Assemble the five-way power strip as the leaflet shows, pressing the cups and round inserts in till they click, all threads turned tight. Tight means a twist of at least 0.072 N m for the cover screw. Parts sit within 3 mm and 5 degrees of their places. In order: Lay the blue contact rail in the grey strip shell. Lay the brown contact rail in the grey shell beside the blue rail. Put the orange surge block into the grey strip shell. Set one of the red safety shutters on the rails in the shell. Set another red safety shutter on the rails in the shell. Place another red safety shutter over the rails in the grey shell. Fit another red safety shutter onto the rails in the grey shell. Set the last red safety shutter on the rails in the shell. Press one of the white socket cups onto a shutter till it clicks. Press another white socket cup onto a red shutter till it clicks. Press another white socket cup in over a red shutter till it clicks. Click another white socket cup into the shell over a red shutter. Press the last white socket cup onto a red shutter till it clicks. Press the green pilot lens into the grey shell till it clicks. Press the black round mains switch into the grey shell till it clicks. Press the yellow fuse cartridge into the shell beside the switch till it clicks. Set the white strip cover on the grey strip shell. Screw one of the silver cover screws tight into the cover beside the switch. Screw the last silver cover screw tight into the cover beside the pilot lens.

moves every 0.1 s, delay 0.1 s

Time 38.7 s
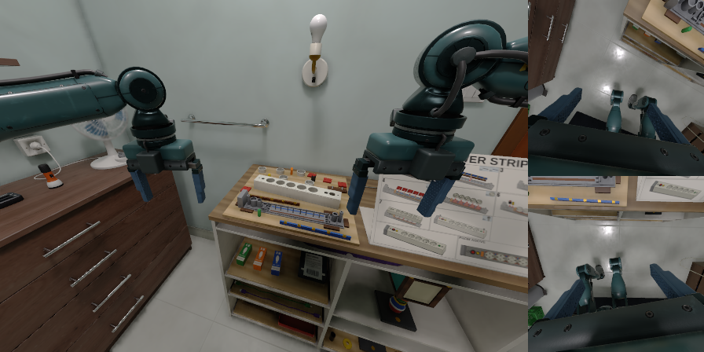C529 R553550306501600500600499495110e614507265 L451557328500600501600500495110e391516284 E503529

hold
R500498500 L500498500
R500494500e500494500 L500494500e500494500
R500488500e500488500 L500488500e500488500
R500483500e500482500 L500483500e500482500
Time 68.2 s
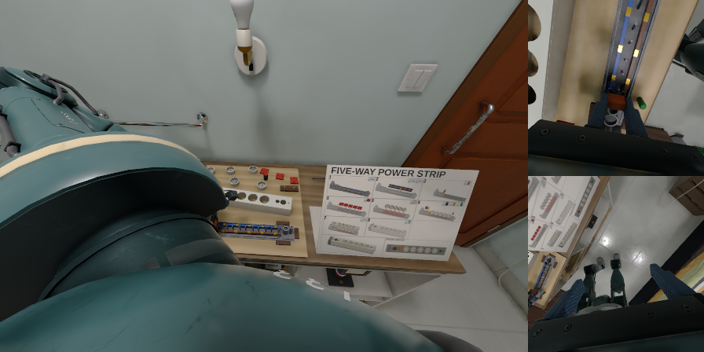C545 R594544248500600499568499427110e609501176 L456638329500600501494501400027e404529322 E547545

L500505500
L499506500
L499506500
L500505500
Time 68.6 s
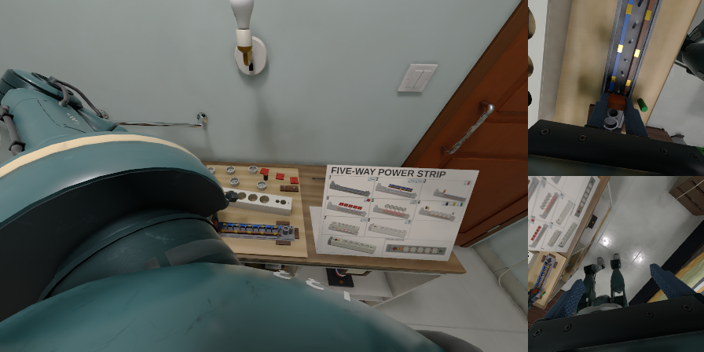C545 R594543248500600499568499427110e609501176 L456640329500600501494501400027e405530323 E547545

L500504500
hold
hold
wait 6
L500500500500500500510
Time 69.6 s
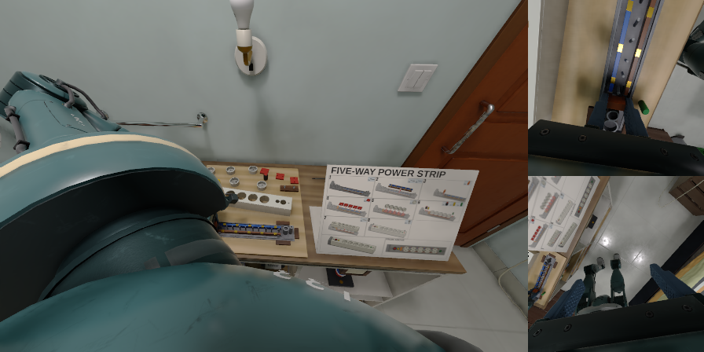C545 R594544248500600499568499427110e609501176 L456642329500600500494501400027e406531324 E547545

hold
hold
hold
L500494500500500500515
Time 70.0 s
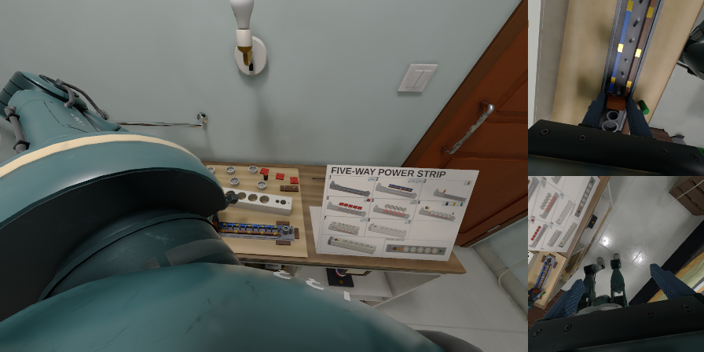C545 R594543248500600499568499427110e609501176 L456642329500600500494500400037e406531324 E547545

L500482500
L507475507500501500500
L521476522500502500500
L533483535500502500500
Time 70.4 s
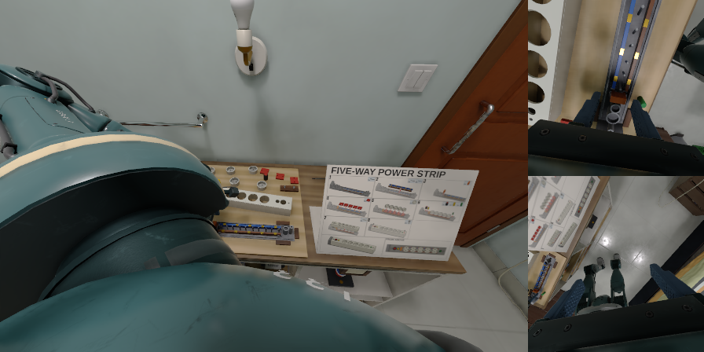C545 R594543249500600499568499427110e609501177 L458634332500600501493501400052e404528321 E547545

L539491541500502500500
L541496544500503500500
L541498544500503500500
L542499544500503500500
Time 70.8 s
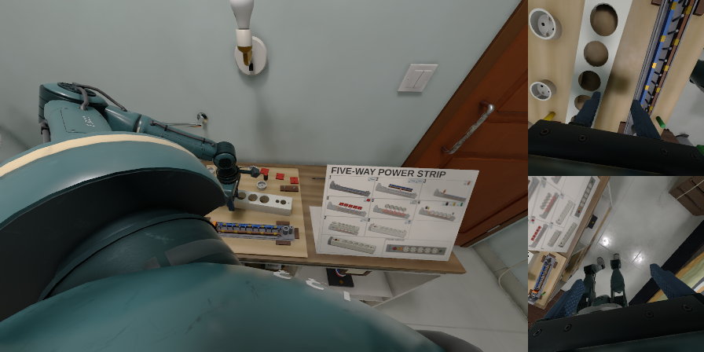C545 R594543248500600499568499427110e609501176 L475630349500600500489500401052e411536329 E547545

L542501544500503500500
L541502544500503500500
L541502544501503500500e541518521
L541504544501503500500
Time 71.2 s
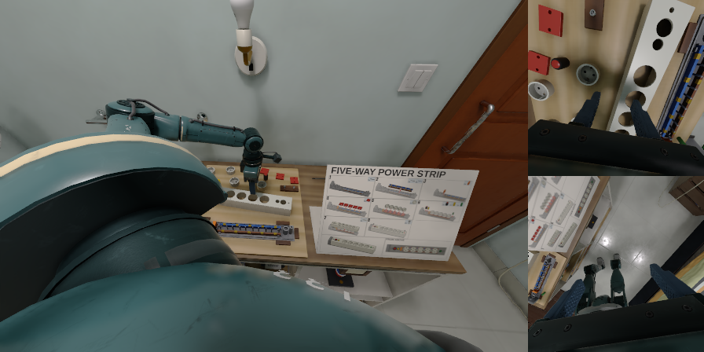C545 R594543248500600499568499427110e609501176 L493631368500600499485499401052e426548340 E547545

L542504545501503500500
L540507544501503500500
L537508542501502500500
L531509535501502500500
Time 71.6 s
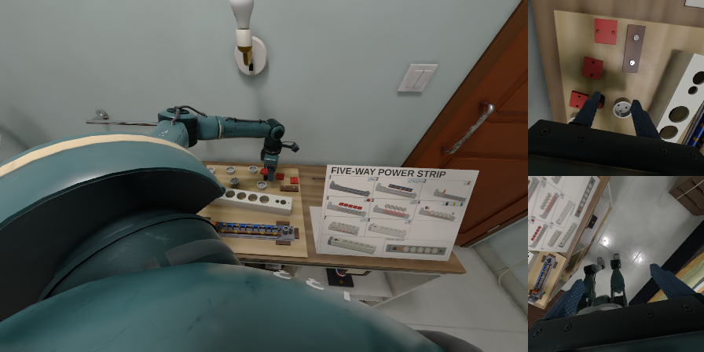C545 R594543248500600499568499427110e609501176 L511633387500600499480499402052e447555347 E547545

L523510526
L513509516501501500500
hold
L500501502
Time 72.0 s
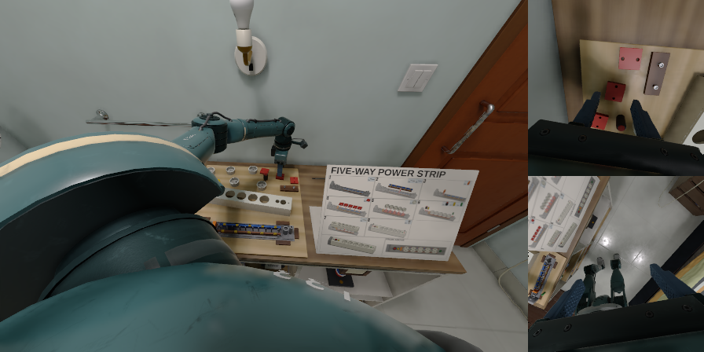C545 R594544248500600499568499427110e609501176 L520636396500600499478499402052e465560348 E547545

L499500501
hold
hold
L500510500500499500500
L499520500500498500500
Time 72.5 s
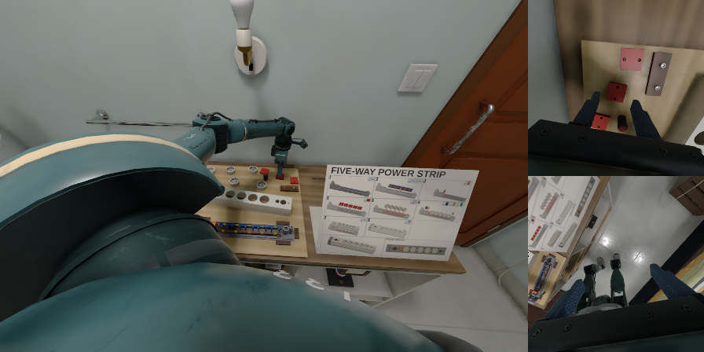C545 R594544248500600499568499427110e609501176 L520636396500600500478500402052e466560348 E547545

L500523500500498500500
L500518500
L500511499
L500505500
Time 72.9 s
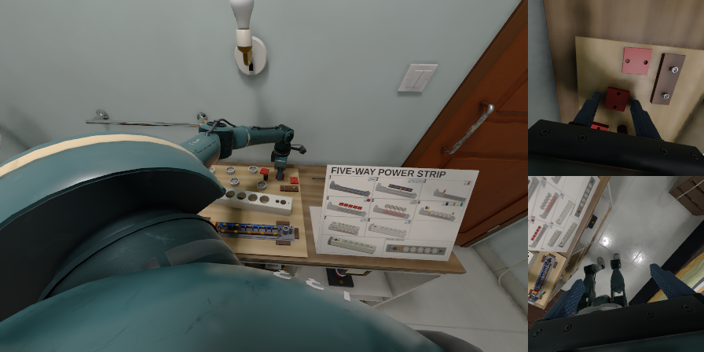C545 R594544248500600499568499427110e609501176 L520644396500600500481500402052e469564347 E547545

hold
hold
hold
L500500500500500500460
L500500500500500500460
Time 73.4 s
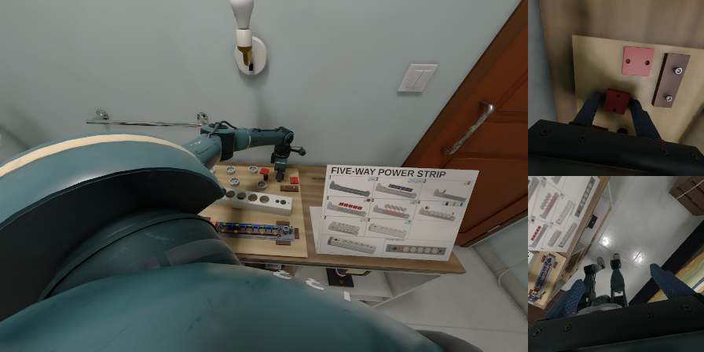C545 R594544248500600499568499427110e609501176 L520646396500600500481500402052e470565346 E547545

L500500500500500500460
L500500500500500500460
L500500500500500500490
L500500500500500500490
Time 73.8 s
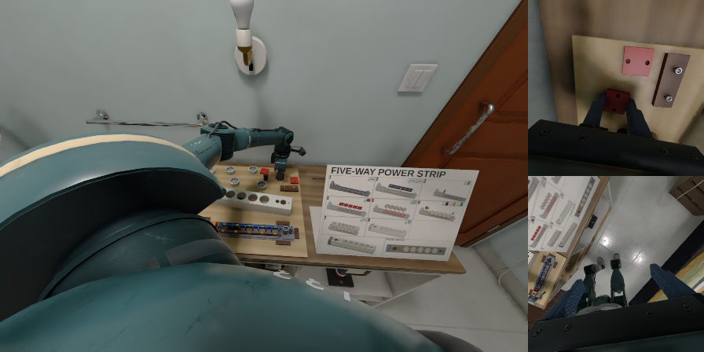C545 R594544248500600499568499427110e609501176 L520646397500600500481500402035e470565346 E547545

L500500500500500500490
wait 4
L499489497
L498477492e480485505
L494471478500499500500e467480506
L489472463500498500500
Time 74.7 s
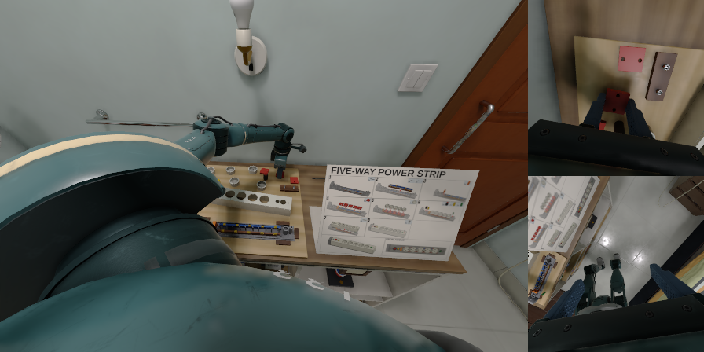C545 R594543248500600499568499427110e609501176 L519639394500600501481501402035e465562347 E547545

L486477454500497500500
L485482448499497500500
L484488445499497500500
L484492445499497500500
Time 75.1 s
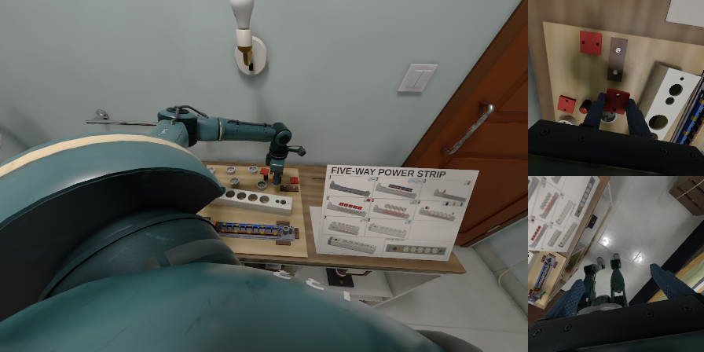C545 R594544248500600499568499427110e609501176 L513630374500600501485501401035e447555347 E547545

L484495444499497500500
L484498444499497500500
L483501444499497500500
L484505445499497500500
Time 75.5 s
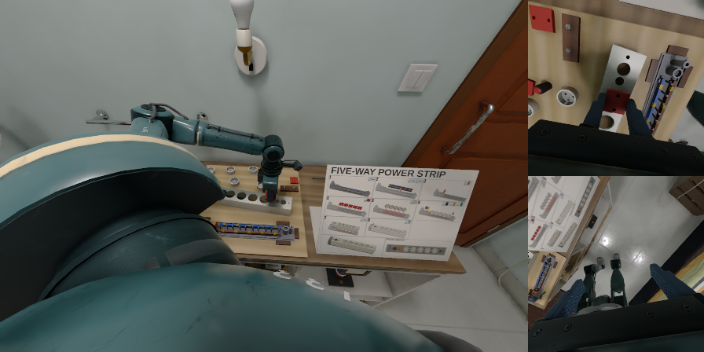C545 R594544248500600499568499427110e609501176 L506628350501600501489501401035e435552344 E547545

L485510449499497501500
L487515455499497501500
L491517469500498500500
L495517483e502505500
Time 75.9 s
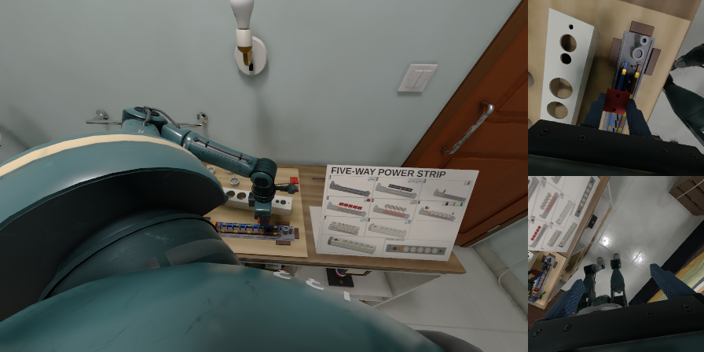C545 R594544248500600499568499427110e609501176 L500633329500600500494500400035e430552342 E547545

L498512493e504501502
L500505498e502500501
L500501500
hold
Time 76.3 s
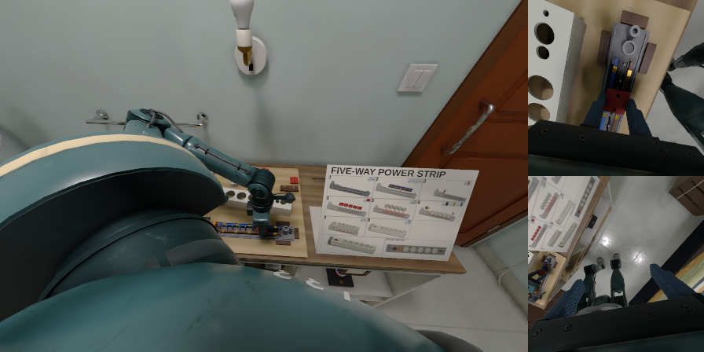C545 R594544249500600499568499427110e609501176 L499638326500600501494501400035e431554342 E547545

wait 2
L500501500
L500502500
L500504500
L500505500
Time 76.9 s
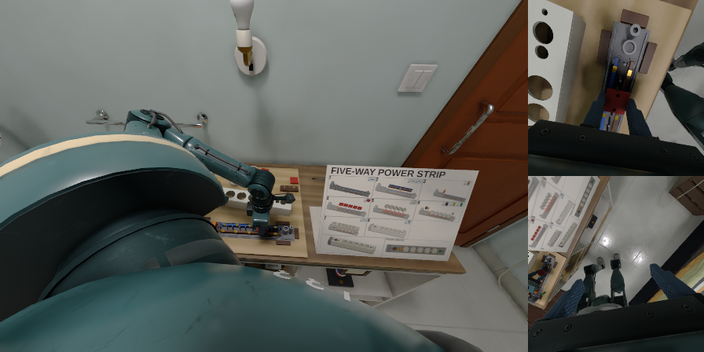C545 R594544248500600499568499427110e609501176 L499638327500600501494501400035e431554342 E547545

L500506500
L500506500
L500506500
L500505500
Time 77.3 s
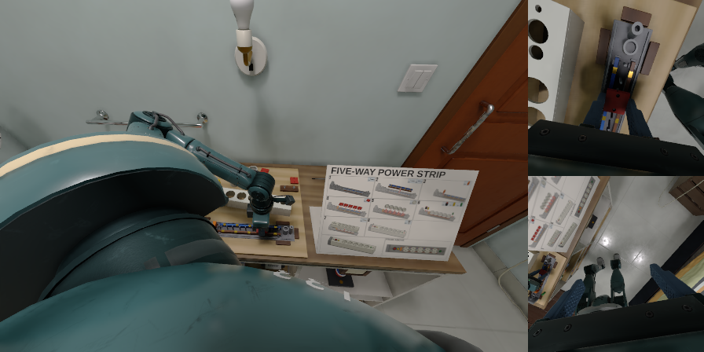C545 R594544248500600499568499427110e609501176 L499641327500600501494501400035e432555342 E547545

hold
hold
L500500500500500500510
hold
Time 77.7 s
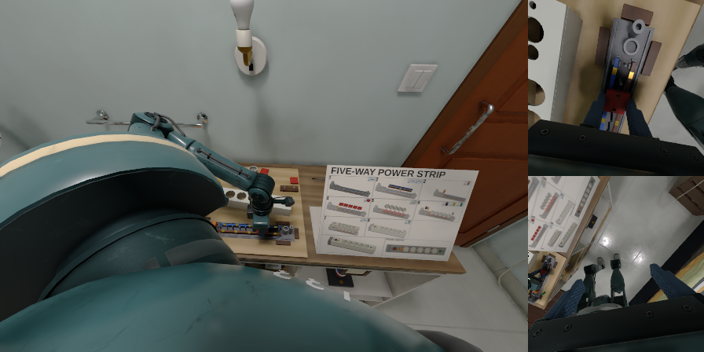C545 R594544248500600499568499427110e609501176 L499642327500600501494501400035e432556342 E547545

hold
hold
L500500500500500500507
L500491502
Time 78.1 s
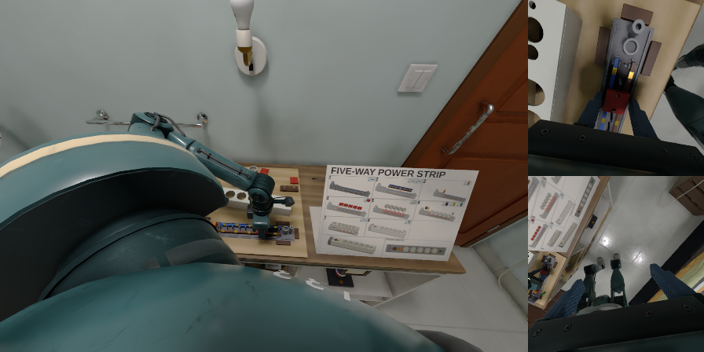C545 R594544248500600499568499427110e609501176 L499642327500600500494500400045e432556342 E547545

L500479504
L500473518500501500500
L500476537500503500500
L499482554500504500500
